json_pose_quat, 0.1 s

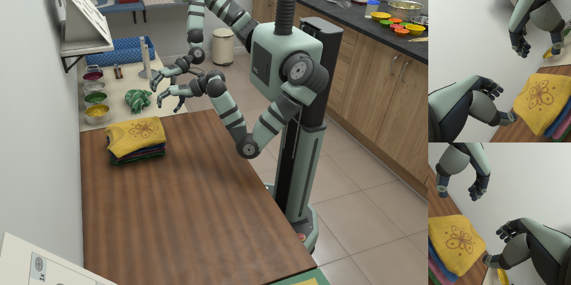R 484 -147 211, 50 9 -86, 83 22 51, 48, tips 13 10 104, 18 70 105, 3 70 105, -11 70 103. L 486 -20 211, 50 -10 -86, -83 24 -51, 48, tips 12 -9 105, 18 -69 105, 3 -70 105, -11 -70 102. Base. Camera 686 1022 835, -27 -75 -60, -94 34 0
{"right": {"position": [0.484, -0.147, 0.211], "rotation": [0.177, 0.594, 0.760, 0.198], "gripper": 0.048, "thumb": [0.013, 0.010, 0.104], "index": [0.018, 0.070, 0.105], "middle": [0.003, 0.070, 0.105], "ring": [-0.011, 0.070, 0.103]}, "left": {"position": [0.486, -0.020, 0.211], "rotation": [0.172, -0.585, 0.768, -0.198], "gripper": 0.048, "thumb": [0.012, -0.009, 0.105], "index": [0.018, -0.069, 0.105], "middle": [0.003, -0.070, 0.105], "ring": [-0.011, -0.070, 0.102]}, "base": [0.000, 0.000, 0.000]}

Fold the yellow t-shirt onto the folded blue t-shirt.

{"right": {"position": [0.484, -0.146, 0.233], "rotation": [0.177, 0.593, 0.760, 0.198], "thumb": [0.013, 0.009, 0.104]}, "left": {"position": [0.486, -0.021, 0.232], "thumb": [0.012, -0.010, 0.105]}}
